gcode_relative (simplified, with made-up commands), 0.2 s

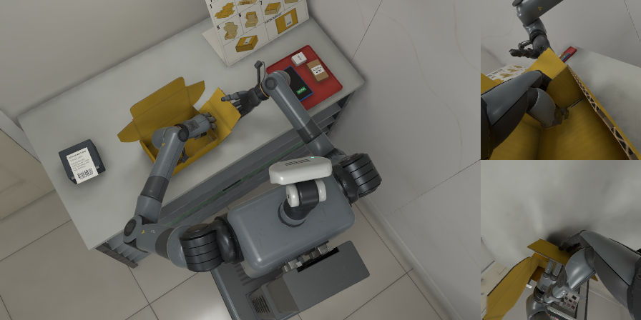R 563 -64 109, 9 100 3, 0 3 -100, 96, tips 17 -13 122, 28 96 126, 6 107 125, -18 108 121. L 536 18 22, 13 -33 -94, -15 93 -34, 15, tips 17 -32 121, 25 -62 121, 6 -65 122, -15 -69 121. Base. Camera -85 245 1572, 28 -18 -94, -44 -90 4

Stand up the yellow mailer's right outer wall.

T1 G91 G1 X-0.3 Y0.6 Z-3.9 A-0.2 B-0.1 C0.3 S96.0
T1 M100 (index) 0.0 1.3 0.7
T2 G91 G1 X0.1 Y-2.1 Z1.2 A0.0 B-0.2 C0.2 S50.7
T2 M100 (thumb) 0.2 5.6 0.6
T2 M100 (index) 0.7 -8.8 0.8
T2 M100 (middle) 0.0 -6.0 0.8
T2 M100 (ring) -0.2 -1.2 0.2
